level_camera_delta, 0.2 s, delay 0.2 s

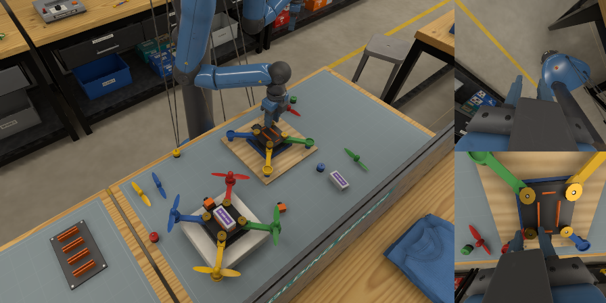R 169 837 813, 0 100 0, -72 0 -69, 33. L 326 810 1458, 0 100 0, -20 0 -98, 33. Base. Camera 1720, 0 78 62, 100 0 0

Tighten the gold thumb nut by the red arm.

R499499500500401500500 L500500500 B500500500
